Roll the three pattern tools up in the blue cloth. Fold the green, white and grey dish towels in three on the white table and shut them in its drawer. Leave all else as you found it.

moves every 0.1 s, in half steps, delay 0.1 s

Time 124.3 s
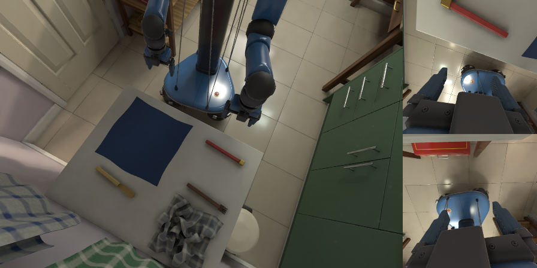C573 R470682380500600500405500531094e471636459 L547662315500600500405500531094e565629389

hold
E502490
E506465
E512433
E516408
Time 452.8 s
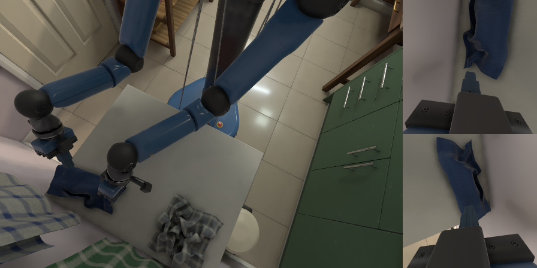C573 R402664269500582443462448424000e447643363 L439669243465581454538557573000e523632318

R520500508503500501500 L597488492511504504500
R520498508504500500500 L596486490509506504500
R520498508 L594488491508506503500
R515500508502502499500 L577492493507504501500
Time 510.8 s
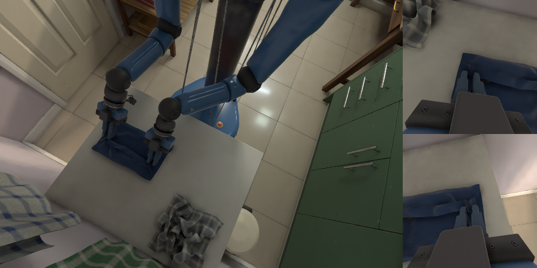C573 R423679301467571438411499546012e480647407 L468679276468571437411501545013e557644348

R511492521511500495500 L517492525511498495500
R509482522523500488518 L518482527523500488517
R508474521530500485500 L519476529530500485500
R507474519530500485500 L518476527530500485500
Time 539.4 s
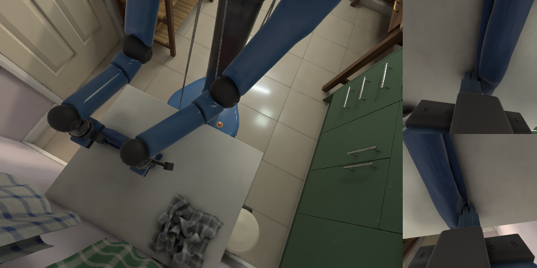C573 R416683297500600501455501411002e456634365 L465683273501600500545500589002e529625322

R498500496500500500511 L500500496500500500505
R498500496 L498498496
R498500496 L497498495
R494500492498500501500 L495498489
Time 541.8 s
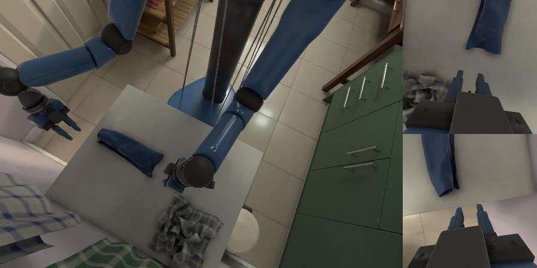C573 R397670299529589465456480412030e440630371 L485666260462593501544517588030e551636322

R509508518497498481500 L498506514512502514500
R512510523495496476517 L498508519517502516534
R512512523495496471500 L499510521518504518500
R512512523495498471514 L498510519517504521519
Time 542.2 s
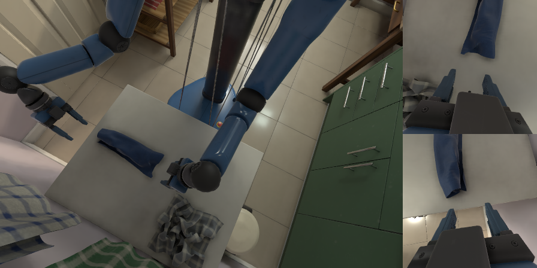C573 R399672303543583463455485412064e438630373 L485668263452587511544513589065e553637322

R513510522495498471500 L496508520517504521500
R512510523495496473508 L498506519518502518507
R509508518498496479500 L499506516514502515500
R506506512499498485500 L499504512510502511500
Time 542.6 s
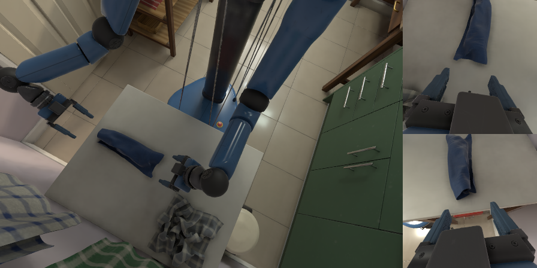C573 R402675308560570462454491411085e433628375 L484670268441577523545508589085e557638323

R504502507498500492500
L501500502
hold
hold
R504498494504500507493 L493500499497502495494
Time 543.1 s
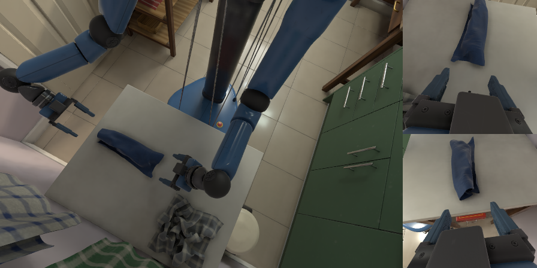C573 R402675309564567462454493411085e432627375 L484670269438574526545506589085e558638323

R505496488509500513480 L486502498495502489483
R509494482513500521500 L479502499489502483500
R513492478515500526467 L474502497487504478472
R512490476516502528500 L471500497485504474500
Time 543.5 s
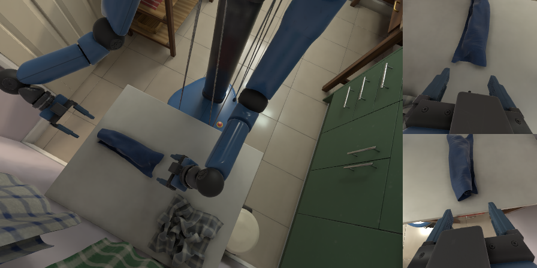C573 R404675307557575466455494411070e435628374 L481671268445580523547507588077e555637322

R512488476516502528483 L472502498486504473484
R512490476517502529500 L470502497486504473500
R510490475517502529487 L470500497485502474489
R510490475516500528500 L472502498486504476500
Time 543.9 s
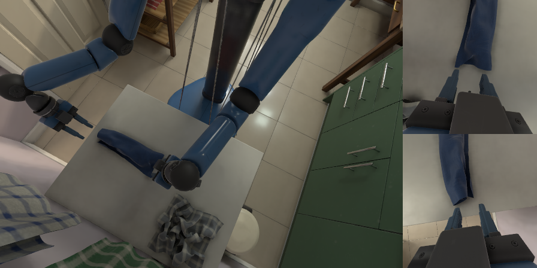C573 R406672301538589476455495411039e441630370 L475671268463592516551506586047e545633320

R513492478516500528497 L474504497486504476500
R520506481517500529500 L474512497486506473500
R525520483519500529500 L475522499488508472497
R528530484518502527500 L478528500489508474500
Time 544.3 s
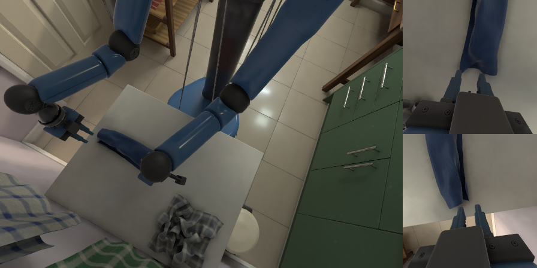C573 R409672296517598488455497411023e447630365 L469673267482598506555505583036e536628319

R527534486517502525500 L480528501490508476500
R519532493513500516500 L487526502495504485500
R508526498 L495524503
R503524501 L500524500
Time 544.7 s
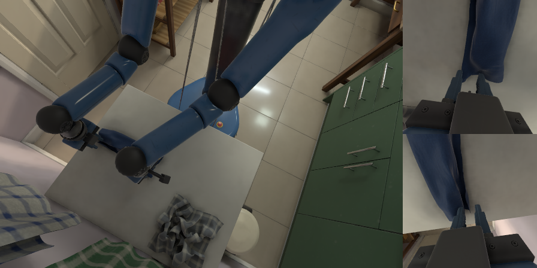C573 R415679293500600500455500411023e454631362 L464679267500600501560500580033e527621317

R501522502 L500520500
R501518502 L500516500
R500514500 L500512500
hold
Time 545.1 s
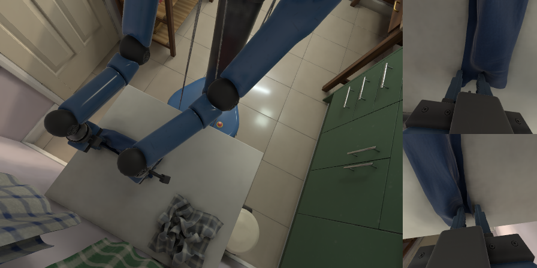C573 R415684294500600501455500411023e455632362 L464684267500600501560500580033e526621317

L500502500
hold
hold
R500500500498500501500 L501502502499502498494
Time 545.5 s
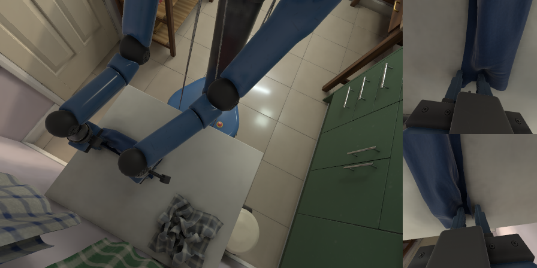C573 R415684293500600500455500411023e455632362 L464685267499600501560500580033e526621317

R500498500498500501496 L501502502497502499490
hold
R500498500
hold
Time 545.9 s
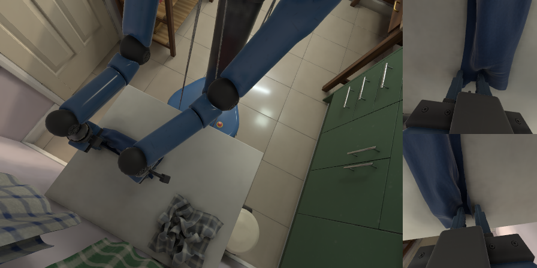C573 R415684293500600500455500411023e455632363 L464685268500600500561501580023e527621318

hold
hold
R499500498500500500496 L501502502500500500495
hold
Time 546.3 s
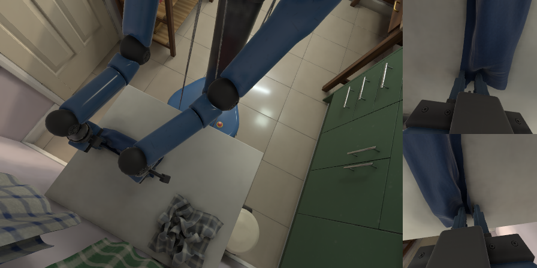C573 R415684293500600500455500411019e455632363 L464685268500600500561500580023e527621318

hold
R500498500500500500496 L503502501500500500495
hold
L501502502
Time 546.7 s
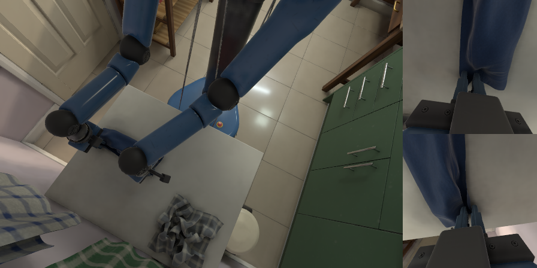C573 R415684293500600500455500411011e455632363 L464685268500600499561501579013e527622318

R500500500500500500497 L501502502499500498496
hold
R500500500500500500503
L501502502
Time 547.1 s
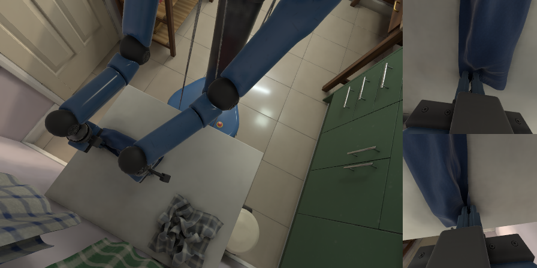C573 R415684293500600500455500411006e455632363 L464685268500600499561501579010e527622318

R500500500500500500497 L501502502502500499497
hold
R499500498500500500497
hold
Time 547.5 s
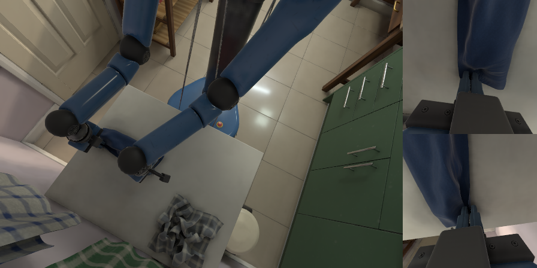C573 R415684293500600500455500411007e455632363 L464685268501600500561500579006e526621318

R500500500500500500505
hold
L503502501
R499498498500500500495
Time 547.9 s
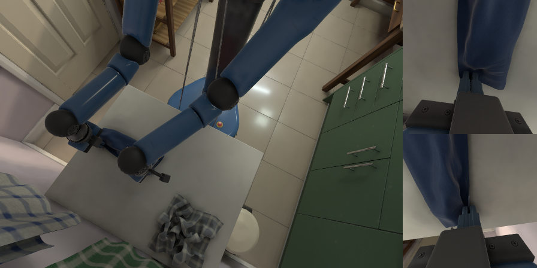C573 R415684293500600500455500411003e455632362 L464685268501600500561500579006e526621318

L503504501500500500490
R500500500
hold
hold
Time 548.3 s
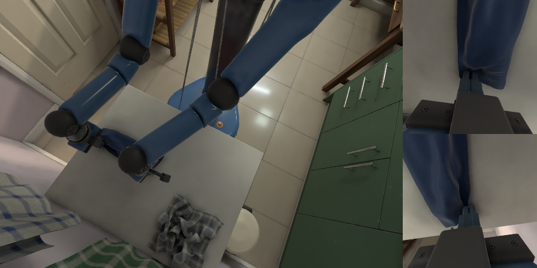C573 R415684293500600500455500411002e454631362 L465684268500600499561500579004e527622318

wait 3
R500498500
L501502502
hold
L500502500
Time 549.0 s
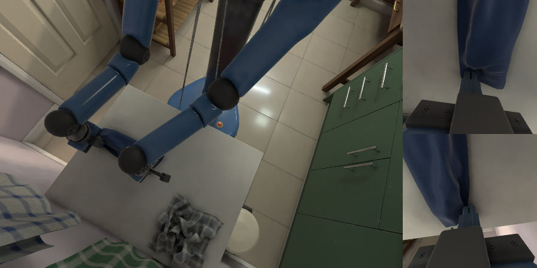C573 R415684293500600500455500411002e454632362 L465684268500600500561500579002e527622318

R500498500
L500500500
R500498500
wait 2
R502488504498500501500 L502488504496496502500
R504474507495500503500 L503472505496494504500
